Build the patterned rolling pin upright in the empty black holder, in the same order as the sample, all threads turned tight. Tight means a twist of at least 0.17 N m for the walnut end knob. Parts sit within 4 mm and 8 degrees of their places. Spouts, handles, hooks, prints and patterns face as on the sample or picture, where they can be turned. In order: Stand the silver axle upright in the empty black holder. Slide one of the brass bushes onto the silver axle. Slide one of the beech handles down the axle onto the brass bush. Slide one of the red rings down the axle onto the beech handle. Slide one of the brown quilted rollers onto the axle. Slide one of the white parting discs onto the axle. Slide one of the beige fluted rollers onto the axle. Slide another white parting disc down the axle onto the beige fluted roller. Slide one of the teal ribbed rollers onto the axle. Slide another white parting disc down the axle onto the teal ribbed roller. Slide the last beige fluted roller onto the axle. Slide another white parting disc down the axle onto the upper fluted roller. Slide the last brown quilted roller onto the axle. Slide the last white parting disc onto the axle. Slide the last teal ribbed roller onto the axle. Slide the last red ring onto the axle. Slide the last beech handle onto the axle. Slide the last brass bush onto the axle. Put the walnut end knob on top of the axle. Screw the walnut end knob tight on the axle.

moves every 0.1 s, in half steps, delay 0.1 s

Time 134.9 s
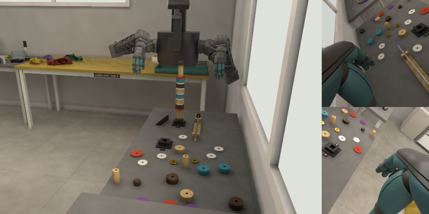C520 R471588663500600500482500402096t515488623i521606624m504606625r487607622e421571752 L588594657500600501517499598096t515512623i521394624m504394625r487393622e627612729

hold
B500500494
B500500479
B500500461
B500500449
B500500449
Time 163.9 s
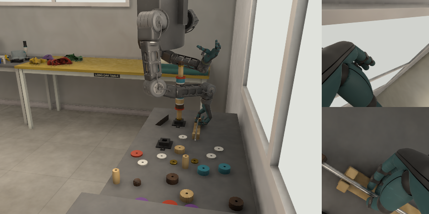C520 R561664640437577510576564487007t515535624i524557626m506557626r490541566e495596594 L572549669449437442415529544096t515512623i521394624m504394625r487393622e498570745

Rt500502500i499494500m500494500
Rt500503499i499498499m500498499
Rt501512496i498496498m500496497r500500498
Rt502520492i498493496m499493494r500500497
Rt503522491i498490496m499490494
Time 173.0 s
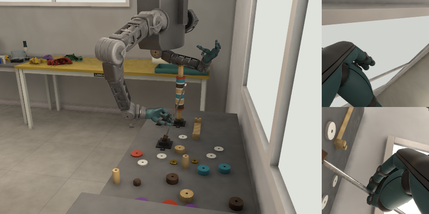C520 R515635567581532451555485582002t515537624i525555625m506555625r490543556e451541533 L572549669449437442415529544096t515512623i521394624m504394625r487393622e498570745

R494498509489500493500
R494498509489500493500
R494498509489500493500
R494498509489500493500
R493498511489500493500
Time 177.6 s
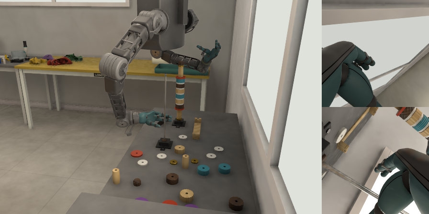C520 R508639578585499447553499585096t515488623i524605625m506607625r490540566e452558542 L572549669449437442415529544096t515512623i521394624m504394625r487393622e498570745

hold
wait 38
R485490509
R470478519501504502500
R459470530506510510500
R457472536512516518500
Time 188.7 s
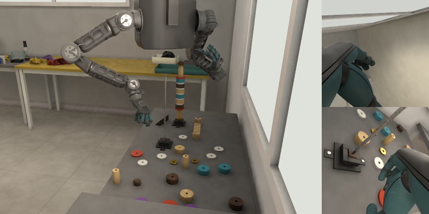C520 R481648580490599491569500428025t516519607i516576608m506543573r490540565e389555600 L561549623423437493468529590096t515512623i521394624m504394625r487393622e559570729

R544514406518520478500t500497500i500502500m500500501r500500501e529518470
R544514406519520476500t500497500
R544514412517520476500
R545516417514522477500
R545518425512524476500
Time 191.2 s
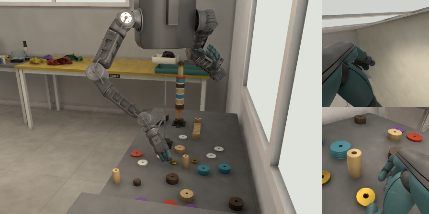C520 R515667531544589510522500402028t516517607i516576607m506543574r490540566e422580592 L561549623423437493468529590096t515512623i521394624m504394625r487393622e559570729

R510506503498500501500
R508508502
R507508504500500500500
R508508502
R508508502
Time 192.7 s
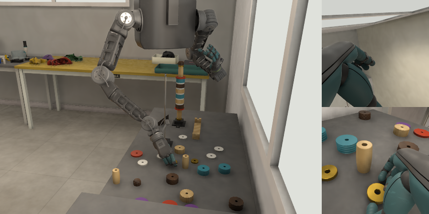C520 R519673533544589509522499402028t516517607i516576607m506543574r490540566e428583594 L561549623423437493468529590096t515512623i521394624m504394625r487393622e559570729

R500504500
hold
R500500500
hold
R500500500t499500500
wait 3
Rt500506500i500495501
hold
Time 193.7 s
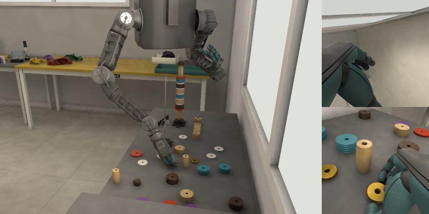C520 R520673533544589509522499402028t516517607i516576607m506543574r490540566e428583594 L561549623423437493468529590096t515512623i521394624m504394625r487393622e559570729

Rt501505500
Ri501495500
Ri501494500
Rt499497499i500499499
R500502500t499500499i500498498m500500499r500500499
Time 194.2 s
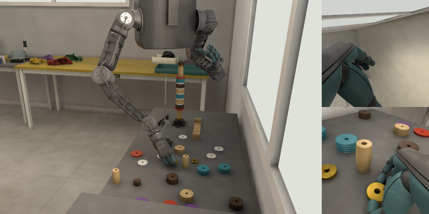C520 R519673532544589509522499402020t517521607i517569609m506543574r490540566e428583594 L561549623423437493468529590096t515512623i521394624m504394625r487393622e559570729

Rt499503499i500498498m500500497r500500497
R500502500
R498502499t500502500i500498500m500500497r500500497
Ri500497500m500500497r500500497
Rm501500497
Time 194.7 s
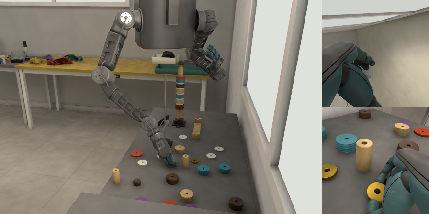C520 R519673533544589509522500402019t517522606i517570608m506543571r490540562e428583594 L561549623423437493468529590096t515512623i521394624m504394625r487393622e559570729

R500502500t500503499i501496499m501500497r500501498
Ri501495499m500500497r500501498
hold
Rm500501498r500501498
Rt499503499
Rm500501499
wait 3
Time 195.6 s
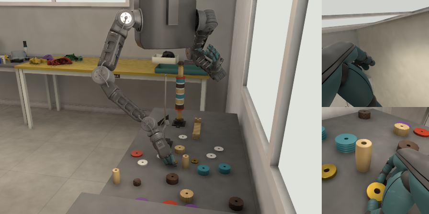C520 R519673532544589509522499402019t517523606i517569608m506545565r490542558e428583594 L561549623423437493468529590096t515512623i521394624m504394625r487393622e559570729

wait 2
Re506514522
Re512524540
Re515524543
Re518522542
R499504502e521522545
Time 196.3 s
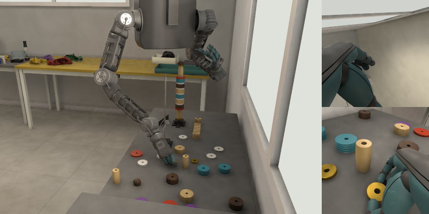C520 R519673532544589509522499402019t517523606i517569608m506545565r490542558e431588603 L561549623423437493468529590096t515512623i521394624m504394625r487393622e559570729

Re525522546
Re529522545
Re533520546
Re538518545
Re540516544
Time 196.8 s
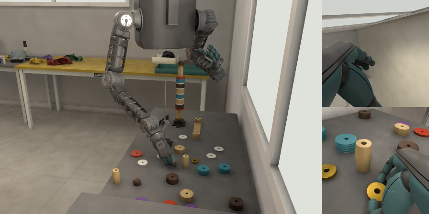C520 R520673532544589509522499402019t517523606i517569608m506545565r490542558e439593614 L561549623423437493468529590096t515512623i521394624m504394625r487393622e559570729

R499504504e531510531
Re515504514
hold
R498504501
hold
R498500501
R495482503
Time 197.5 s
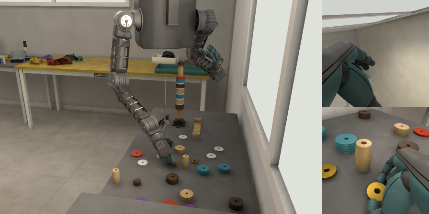C520 R519673532544589509522499402019t517523606i517570608m506545565r490542558e443595619 L561549623423437493468529590096t515512623i521394624m504394625r487393622e559570729

R491456504500496500500
R480426505500488500500
R469406508500480500500
R461400514500474500500
R459402522500470500500
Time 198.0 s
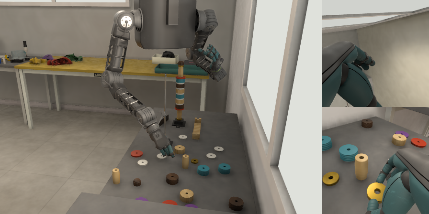C520 R514656535542590513532499405019t517523607i517570608m506545565r490542558e427591619 L561549623423437493468529590096t515512623i521394624m504394625r487393622e559570729

R462402525502466499500
R468400527502462499500
R479396525501462498500
R490396528501462498500
R501394529502462501500
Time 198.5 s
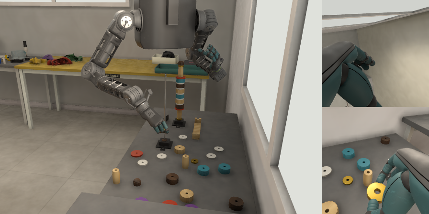C520 R506630543536590526560499420019t517523607i517570608m506545565r490542558e407578610 L561549623423437493468529590096t515512623i521394624m504394625r487393622e559570729

R505394528502462501500
R507394527502464499500e488472460
R507394527502464499500
R505394528500462500500
R502394530500462500500
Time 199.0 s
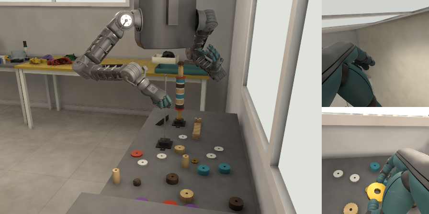C520 R507602551524589538584500445019t517523607i517570608m506545565r490542558e403570598 L561549623423437493468529590096t515512623i521394624m504394625r487393622e559570729

R501396533502464501500
R500398539502464499500
R502404546501464498500
R503416552500468500500
R504446547502480501500
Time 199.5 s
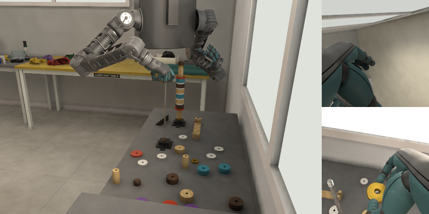C520 R506575562511590543597500476019t517523607i517570608m506545565r490542558e405564587 L561549623423437493468529590096t515512623i521394624m504394625r487393622e559570729

R503474534502490501500
R501492519
hold
hold
hold
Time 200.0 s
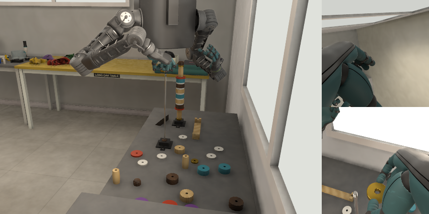C520 R507570569507589544598501482019t517523607i517570608m506545565r490542558e406564586 L561549623423437493468529590096t515512623i521394624m504394625r487393622e559570729

hold
R502500501
R503500505
R502498509
R501500511501500498500
R501500511
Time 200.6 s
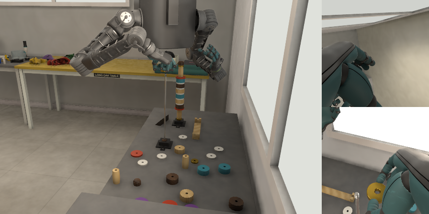C520 R507570570508589545598500482019t517523607i517570608m506545565r490542558e406564587 L561549623423437493468529590096t515512623i521394624m504394625r487393622e559570729

R501500511
R503500511
R503500511
R503500513502500499500
R501500511
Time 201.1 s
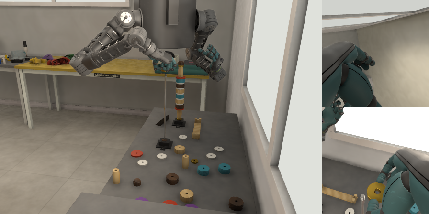C520 R508570573509589545598500482019t517523607i517570608m506545565r490542558e405565588 L561549623423437493468529590096t515512623i521394624m504394625r487393622e559570729

R501502511
R501502511
R503502511
R501502511
R501504511501500498500
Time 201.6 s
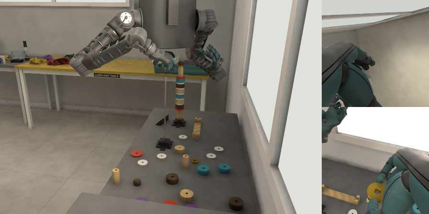C520 R508570576509589546598499482019t517523607i517570608m506545565r490542558e405565589 L561549623423437493468529590096t515512623i521394624m504394625r487393622e559570729

R502506509
R502506509
R502506507
R500508506
R501510504
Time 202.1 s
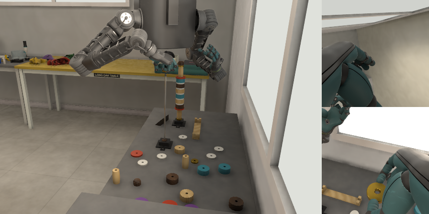C520 R509572579510588546598499482019t517523607i517570608m506545565r490542558e404566591 L561549623423437493468529590096t515512623i521394624m504394625r487393622e559570729

R501510504
R501508502
R500508500
Rt501502499m500500499r500500499
R500504500
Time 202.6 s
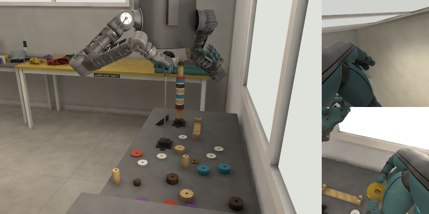C520 R509574579509588546598499482019t517523607i517570608m506545565r490542558e403566592 L561549623423437493468529590096t515512623i521394624m504394625r487393622e559570729

R500504500
R500504500
hold
R500504500
R500504500
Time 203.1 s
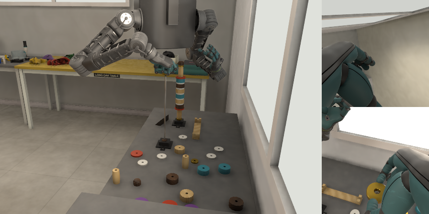C520 R509575579510588546598499482019t518523607i517569608m506545564r490542557e403566592 L561549623423437493468529590096t515512623i521394624m504394625r487393622e559570729

R500504500
R500506500
R500508500
hold
hold
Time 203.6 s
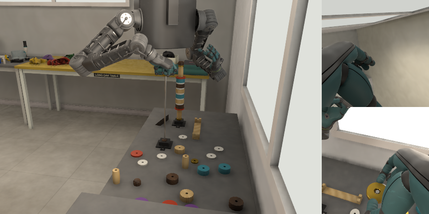C520 R509577579510588546598499482019t518523607i517569608m506545564r490542557e403566593 L561549623423437493468529590096t515512623i521394624m504394625r487393622e559570729

hold
R500510500
R500524500
R500540500
R500552500e498514524
R500568500
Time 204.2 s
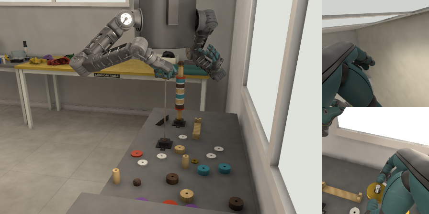C520 R509583579509588546598499482019t518523607i517569608m506545564r490542557e402568596 L561549623423437493468529590096t515512623i521394624m504394625r487393622e559570729

R500582500
R500588500
R500588500
R500590500
R500588500
